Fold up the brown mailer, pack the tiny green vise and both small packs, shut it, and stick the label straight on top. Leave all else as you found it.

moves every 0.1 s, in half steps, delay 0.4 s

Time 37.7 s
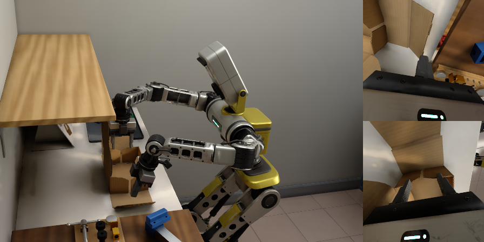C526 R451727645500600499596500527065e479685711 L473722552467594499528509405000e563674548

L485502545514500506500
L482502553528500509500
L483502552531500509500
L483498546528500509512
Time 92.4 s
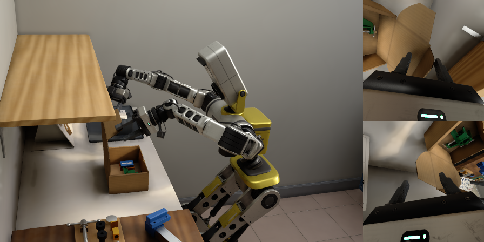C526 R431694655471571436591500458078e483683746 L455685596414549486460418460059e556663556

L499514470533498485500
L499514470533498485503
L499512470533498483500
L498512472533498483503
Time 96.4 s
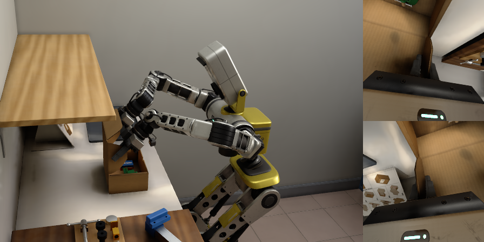C526 R436707639431571484522500402012e481673719 L449707589433570478532500405014e546661562

hold
hold
hold
R501500501500500503500 L501500499500500503500e504494502
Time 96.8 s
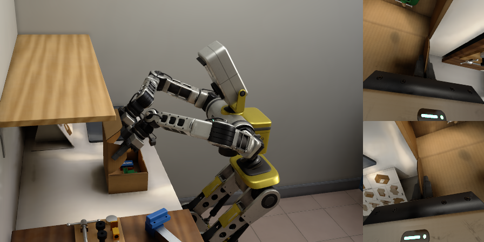C526 R436707638431571484522500402002e481673719 L449707590433570478531500405002e546661563

R508502503497502514500 L508504500495498515500
R517506506494502528500 L517506503491498528500
R521510508491500534500e501498516 L523510503489500535500
R521510508491500534500 L521512505489500535500
R521512508491502534500 L520512503489498535500
R518514508491502534500 L518514505489498535500e498526486
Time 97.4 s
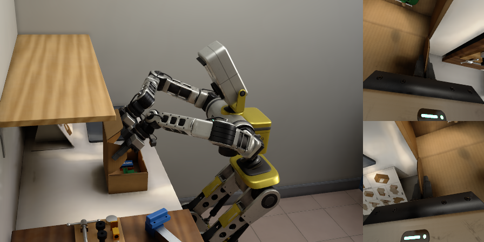C526 R436707639430569484522500402002e481673720 L450707590431569478531500405002e548660562

R517516506491502534500 L520516503489498535500
R517516506491502534500 L518516505491500534500e488550481
R517518506491502534500 L517516503491500534500e484560483
R517518506491500534500 L517518503491498534500e479558490
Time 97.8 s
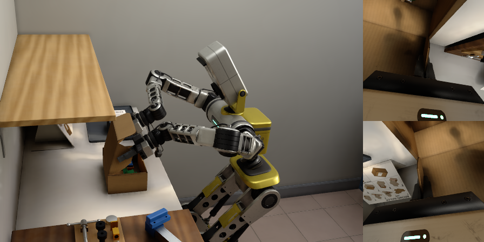C526 R441709640413545480522498402002e481674722 L455709591415544473531502405002e551664557

R514520506491500534500 L514518503491498534500e478562494
R513520505489502532500 L511518503491500531500e482564492
R508512503494502520500 L507510502494500520500
L503504500
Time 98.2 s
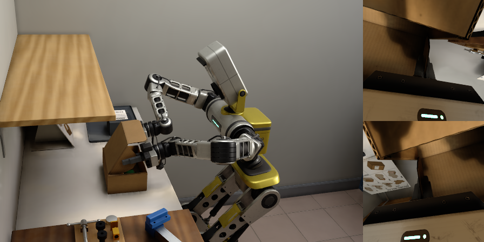C526 R445713641404518477522497403002e479678719 L458713592406518471530503405002e548674554

R500500500500500500500
hold
hold
L500500500500498500531
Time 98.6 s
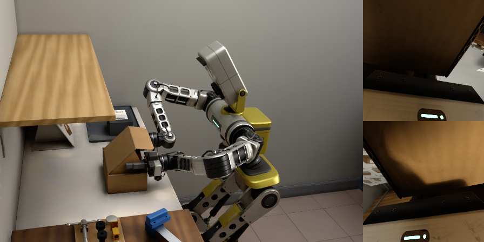C526 R447716642403496477523496403002e479683713 L461716593404496471529504404002e544686553

hold
hold
hold
L503500500500504500503
L511496503500516497500e545512472
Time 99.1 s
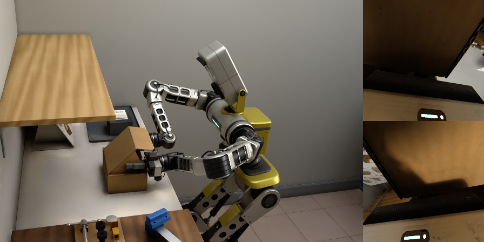C526 R448716642403495477523497403002e479683713 L461716593405495470529504405004e544686553

L521492505497530494503e580520457
L527490505496536493500e599518456
L529488508497538491500e606518463
L532490508497538491500
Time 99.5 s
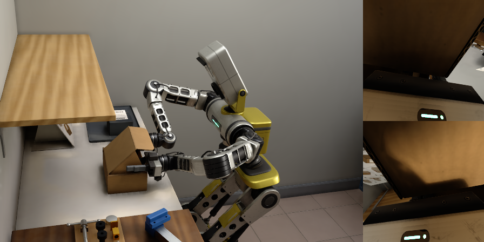C526 R448716642403495477523497403002e479683713 L461716593404495471529504404036e545686553

L535492508496538490495
L538494511498536486500
L541498511498534483491
L535498505496528484500
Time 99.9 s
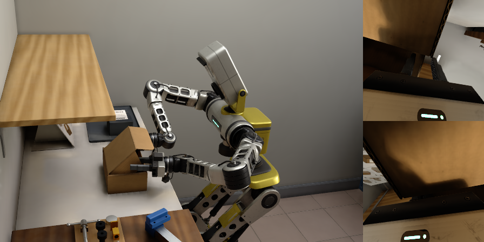C526 R448716642403495477523497403002e479684713 L466714594400500495505501400039e564690544

L527498499498522486500
L521496496498520486484e538502505
L517496492496516487500e534498504
L513494488496510490500e520492506
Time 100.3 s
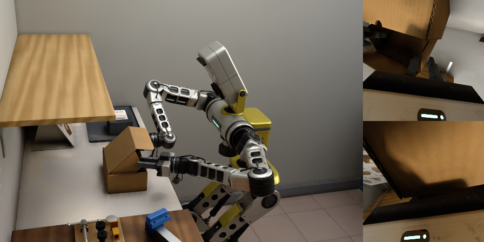C526 R448716642403496477523497403002e479684713 L475713596403510521479500402025e584692541

L506492483496504490500e513488505
L503494480496502490500e513496502
L506494483496504490500e513504502
L508494482496506490500
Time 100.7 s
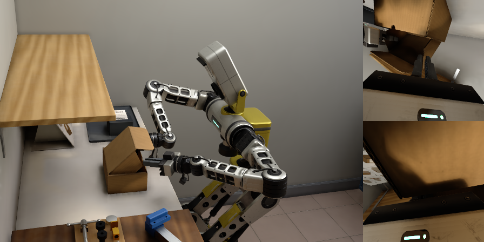C526 R448716642403496477523497403002e479684713 L480712595408520534465500406009e593693541

L508494485496506490503
L496486484493508484503
L481470482488512476488e462452500
L468456486485514470500e442434503
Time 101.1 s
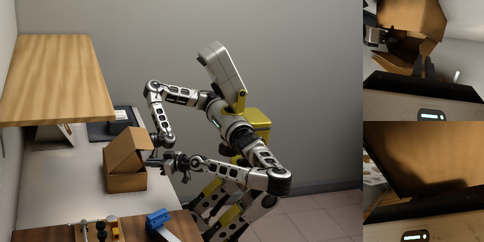C526 R448716642403496477523497403002e479683713 L481711591410526536463500407009e596692542

L459454492485514467500e425430508
L450454500484514468500e409432514
L442460508484514468500
L434472524482512470500
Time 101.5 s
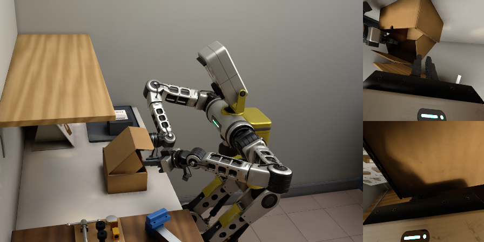C526 R448716642403496477523497403002e479684713 L480706587417539539457499410012e594687542

L430484542482508473500
L437500565486504480500
L451514585492502488500e425460554
L478526573496500496500e461474534
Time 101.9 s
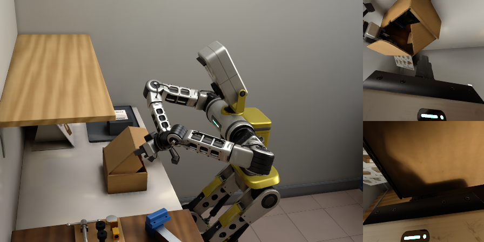C526 R448716642403496477523497403002e479683713 L471698586431560542448500414000e575672546

L509532538e498490507
L522526512
R500502500500500500531 L517514503
L506506500
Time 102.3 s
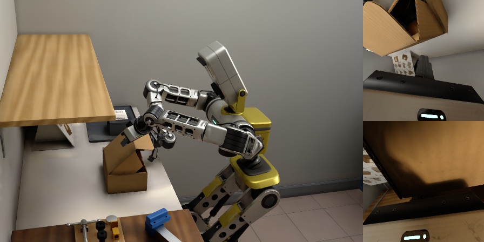C526 R448716642403495477523497403002e479684713 L458696598446575538443501418000e554661558

hold
hold
R500498500499500501503
R506496503500490500500
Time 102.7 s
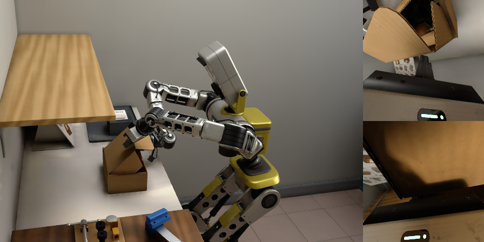C526 R448716642403496477523497403014e479684713 L459702606447576537443500418000e555660558

R517494506504476496503e502474545
R525490509506466495500e505464564
R528490509507462496500e508466575
R529490511507462496500e512470580
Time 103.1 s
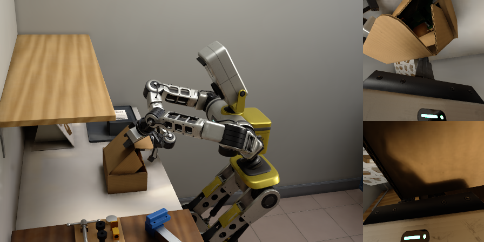C526 R448716642403495477523496403036e478684713 L459702606447576537443500418000e555660558

R532492511507462493495e518472580
R535494511510464490500e520486588
R539496512512466489490e523498591
R539496518513466488500e533496593
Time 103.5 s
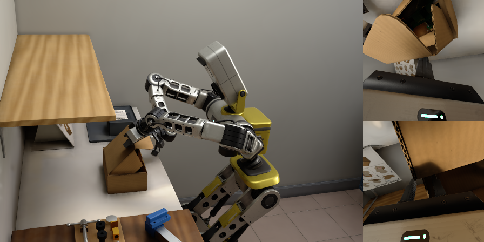C526 R452714643410499456544499410039e480678726 L459702606447576537443500418000e555660558

R532492525516468485485e543496597
R517488539520474481500e555494602
R501482554525480479491e571480595
R500464544525492479500e571442554
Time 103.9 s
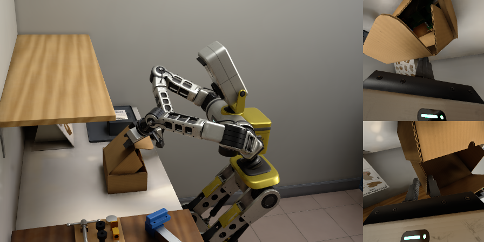C526 R460713646426508434567501425024e484674744 L459702606447576537443500418000e555660558

R504442521525506479500e566398500
R510434499523518481500e561378459
R513432485520526484500e550392439
R519442462517532484500e522420419
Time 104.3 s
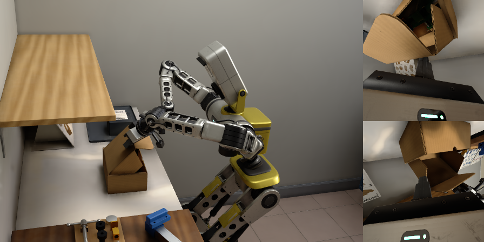C526 R464711654442528424580501440000e497672765 L459702606447576537443500418000e555660558

R526458440513536485500e495442392
R535480420509532489500
R542498408504522493500
R547510404503516497500
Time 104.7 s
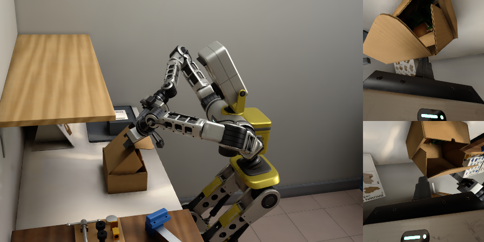C526 R466697656440547435573500432000e509650759 L459702606447576537443500418000e555660558

R547516404501512499500e521478370
R536524425500508500500 L503502500
R514536462
R496546490 L504504502
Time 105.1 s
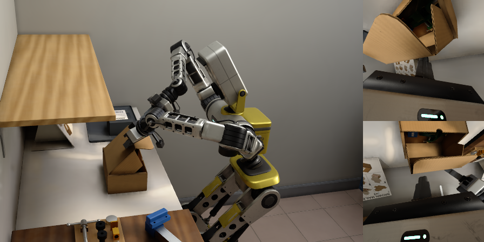C526 R473691639432557454556500417000e509639734 L459702606447576537443500418000e555660558

R492554500 L504504502
R487556498e485516478 L504504502
R479558495e482520475 L504504502
R473550492e479522478 L506504500
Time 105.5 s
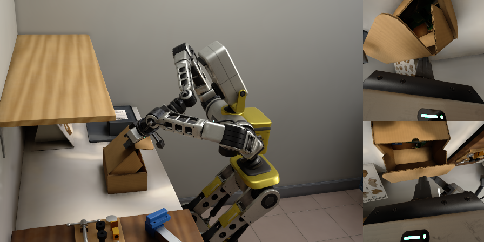C526 R479696624429557459550501414000e511636713 L460702606447576537443500418000e555660558

R471542492e479522481 L507504502
R473534492e482520484 L508506503
R475532494e482518487 L510512505
R482528495 L513516505
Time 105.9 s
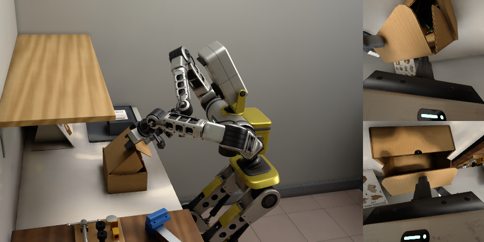C526 R476708623429557458551500414000e507640708 L461703606447576537443500418000e556660557

R497522500 L514520503
R513514505 L517524503
R520506506 L517528503
R518498505 L518530505e506514489
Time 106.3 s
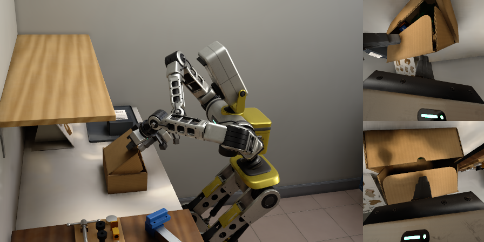C526 R471716622429557458551500414000e503644704 L463705607447576537443500418000e557661557

R515496505 L517530503e503518489
R515494505 L517530503e502516490
R524490508 L515532505
R538484511 L514534503
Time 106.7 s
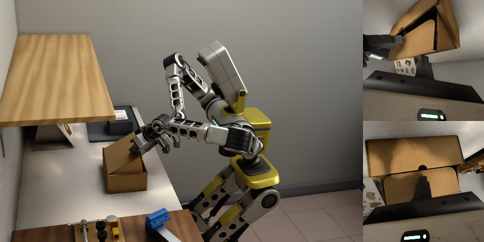C526 R472719622430557458551500414000e502645703 L465708607446576537444500417000e560662555

R549474514e529476511 L511536503e499522490
R542472512e529476511 L510536502e496526490
L507538502
L503530500
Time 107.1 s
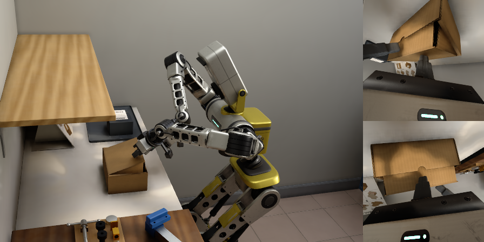C526 R476719624429557458551500414000e504644703 L468714608446576537443500418000e560665553

R500502500 L501516501
hold
hold
hold
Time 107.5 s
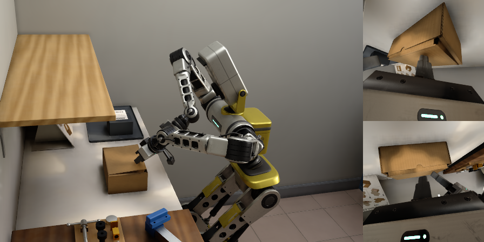C526 R485714626429557458551501414000e508640705 L470722609446576537443500418000e560669551

R467486526504490507510 L500478500499506499510
R433472555511478514516 L499456499496510498511
R420468570512474519500e484498614 L496456498492516500500
R423468567512472519507e483514618 L497472497489520500507
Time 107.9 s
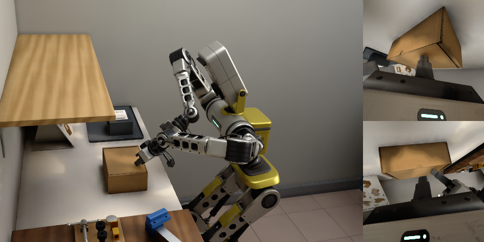C526 R485714626429557458551501414000e508640705 L470724609446576537443500418000e560669551

R426468564514472520500e468540629 L496480496489522500500
R426472567514474520503e467562631 L494484497489524500508
R437480570514474520500e482568624 L497486497489524500500
R453488572514472520500e495572620 L499486496489522500507
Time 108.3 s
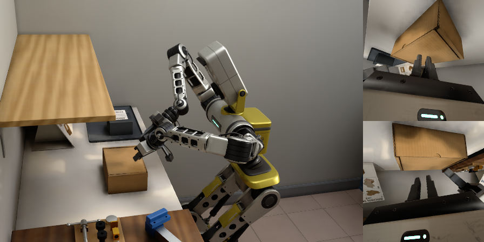C526 R472709637430553452563513423023e506640721 L470717608450578538436497423018e560669551

R468496574515472522500e507576615 L497486497489522500500
R477502577515472522500e521578604 L496488496489522500508
R481502576515472522500e534578597 L496488496489524500500
R484500576515472522500e541580587 L496488496489524500507
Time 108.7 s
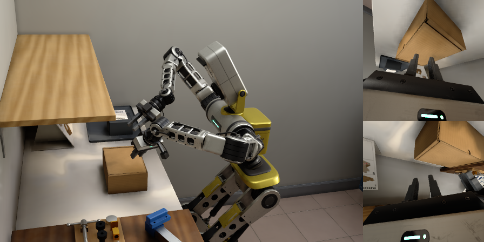C526 R458703652434549443574529439026e501651748 L470713607457581539424491436033e557669552

R491502578514472520500e547586579 L497488497489522500500
R499502578514472520500e552590569 L497490497489520500507
R506502579515472522500e556594560 L497490497489520500500
R510504581515474522500e559592548 L496490496490522501508
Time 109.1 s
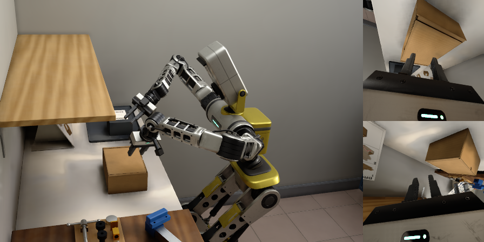C526 R454704669440545434579547460026e505667771 L469710607464585539414486451048e554668554

R512504582515472522500 L496488496490522501500
R513502584515470522500 L497490494489522500507
R508502581515470522500 L497490497489522500500
R501504579515470522500 L497488497489522500508
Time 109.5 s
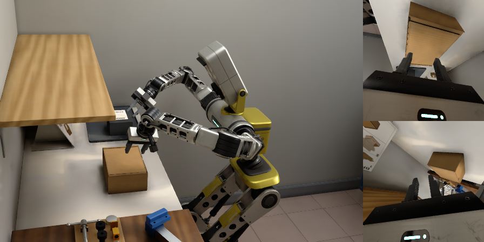C526 R454704686447544427577561481026e517687787 L468708606470588537407482467063e551667556

R494504578515470522500 L496488496489522500500
R489502576515472522500 L496490496489524500507
R487502573515472522500 L496490496489524500500
R484504573514470520500 L496490496487522501507e487488518
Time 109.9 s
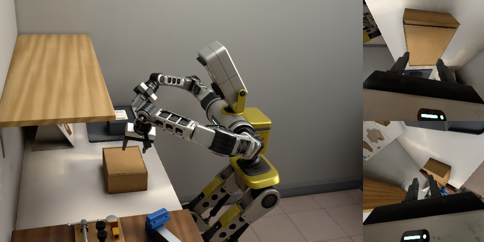C526 R456704702455544423570572501026e530702793 L468706605475590535404480482070e547666559

R483510569514470520500 L496488496487522501500e488486519
R483518566515472522500 L497488497489522500508
R483524560515472522500 L496488496489522500500
R481528556515472522500 L496490496489522500507
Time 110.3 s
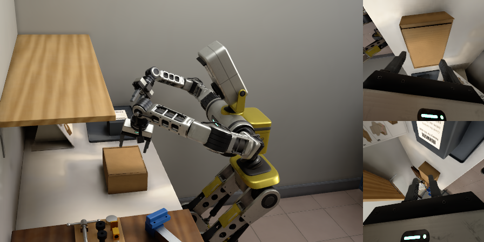C526 R455705720466547418553581525026e534707793 L467703604482593530402480504092e543665562

R481530556515472522500 L497490494489522500500
R483530555514472520500 L497490497489522500503
R486524543511478517500 L499490499492518500500
R489516529508484512500 L499494499494512500500
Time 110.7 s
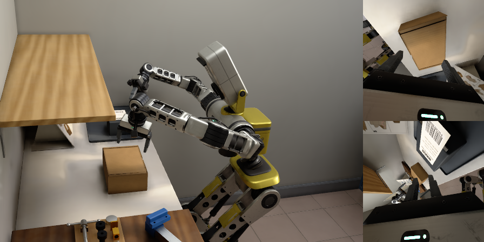C526 R451709734477551417533584543026e531705793 L466700603486596525404481522107e540663566

R494508514505492506500 L500496497497506500500
R498504504503498503500
hold
hold
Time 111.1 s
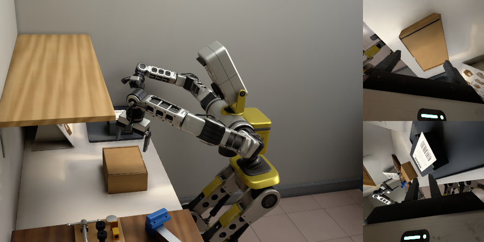C526 R448715745484556419513583555026e527700792 L465698603490598520409483537110e538662569

R493536498
R483570497
R458564488
R436534478
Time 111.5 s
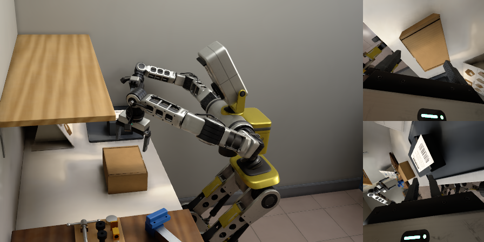C526 R448715746485557419510582556026e526699792 L465698602490598519409483538110e537662570

R441514479e444478473
R461504485500502500491e462502481 Le501496501
R483496494
R496490498500500500483
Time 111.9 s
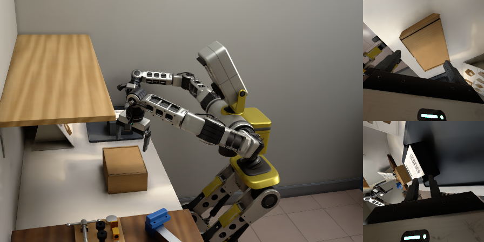C526 R441726744485557419510582556026e523697791 L465698603490598519409483538110e537662570

R500490500
R500500500
R499506501
hold
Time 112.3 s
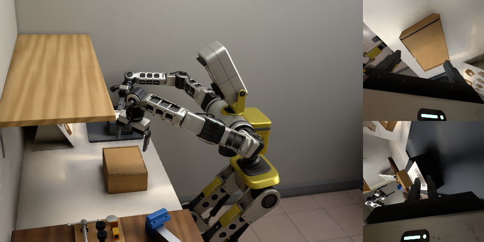C526 R434726742485557419510582556007e514695786 L465698603490598519409483538110e537661570

hold
hold
R497494503
R499472501
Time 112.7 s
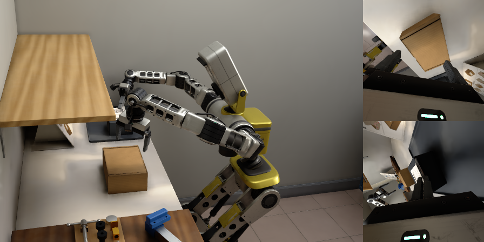C526 R434724741485555418509583555004e514695786 L466698602490598519409483538110e537662570

R500440497504506499500
R505414485501508499500
R514428454499518499500 L500500500
R521456423497528500500
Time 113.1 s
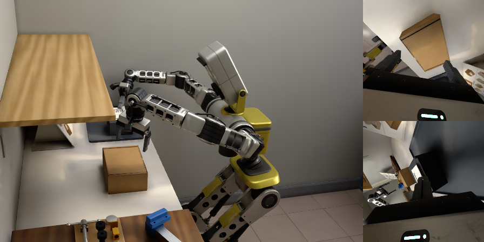C526 R434723741485556418509583555000e514694786 L465698602490598519409483538110e537662570

R525478407496534501500
R527486403494536503500
R527492403494536503500
R524496403494536503500
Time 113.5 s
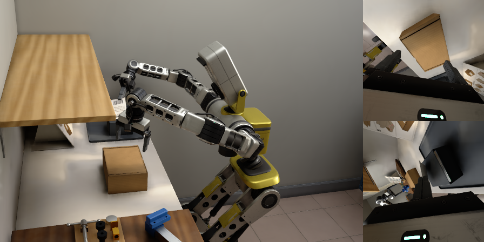C526 R436708734478556421515583554000e516693787 L465698602490598519409483538110e537662570

R524500403496536501500
R522500404496534501500
R521498409494534503500e460470478
R518500411494534503500e446456466
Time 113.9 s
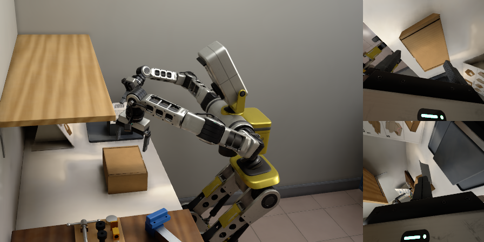C526 R441705714456553428527585546000e523696791 L465698603490598519409483538110e537662570

R518500411496534504500
R517500407496534504500
R514498404496536504500
R514498404496536504500
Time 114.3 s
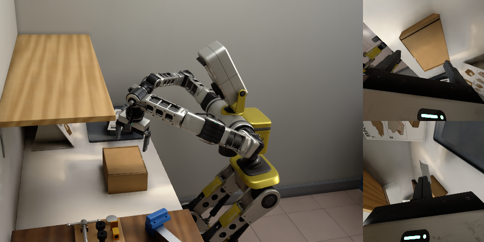C526 R445705693438550440535587536000e518693788 L465698603490598519409483538110e537662570

R520498404494536505500
R525498405496536504500e434448337
R532498406497536506500e457452326
R538500409498536507500e477464327
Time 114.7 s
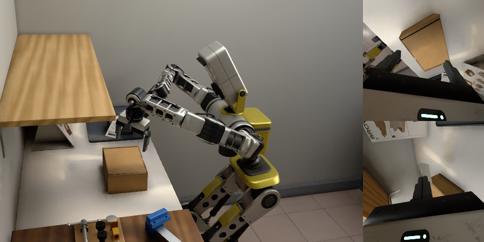C526 R448705673423547456540588524000e500681772 L465698603490598519409483538110e537662570

R539502411500534506500e496480327
R538502409498534504500e516486334
R537506408498534504500e544476337
R534510408500534506500e571470345
